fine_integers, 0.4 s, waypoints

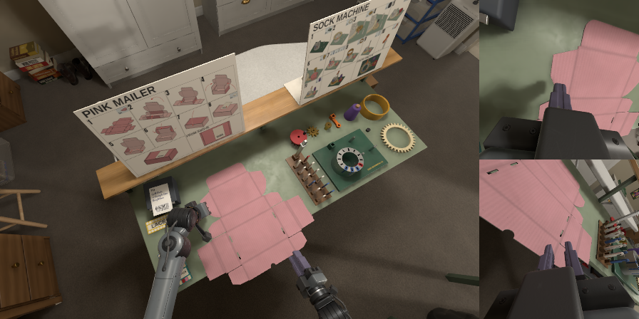R 186 -205 64, 79 35 -51, 61 -32 72, 22. L 351 140 62, 27 -17 -95, 42 -86 27, 0. Base. Head 0 68. Camera 217 0 943, 37 0 -93, 0 -100 0
18561,-20458,6352,19044,16313,13694,2200,35102,13985,6222,28114,6868,3237,0,0,0,0,4,11871

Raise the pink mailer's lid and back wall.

14162,-16872,3248,13629,16105,15039,2500,38062,14618,6360,27251,6646,4214,39,-5,22,-3,15,11873
